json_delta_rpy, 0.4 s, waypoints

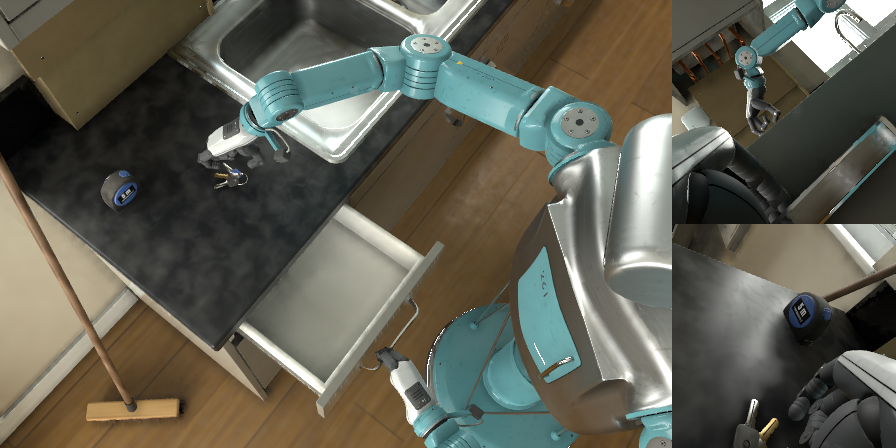R 661 -380 945, 0 1 -100, 100 -8 0, 34, tips 15 13 110, 15 80 110, 6 44 75. L 409 2 794, 32 -62 -72, -35 63 -70, 4, tips 14 -38 123, 17 -59 125, 6 -54 125. Camera 542 221 1931, -6 -42 -91, -99 13 0

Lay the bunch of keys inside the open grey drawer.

{"right": {"position": {"x": 5.7, "y": 8.7, "z": -23.8}, "rotation": {"roll": -0.4, "pitch": 0.0, "yaw": 2.6}, "thumb": {"thumb_x": -0.1, "thumb_y": 0.4, "thumb_z": -0.6}, "index": {"index_x": -0.2, "index_y": 0.4, "index_z": 0.1}, "middle": {"middle_x": 0.0, "middle_y": 0.3, "middle_z": 0.3}}, "left": {"position": {"x": 0.2, "y": 1.3, "z": -0.3}, "rotation": {"roll": -0.5, "pitch": -0.8, "yaw": -0.2}, "grip": 0.00, "thumb": {"thumb_x": -6.7, "thumb_y": -21.8, "thumb_z": -9.4}, "index": {"index_x": 3.1, "index_y": 22.8, "index_z": -9.9}, "middle": {"middle_x": -1.2, "middle_y": 12.9, "middle_z": -8.0}}}
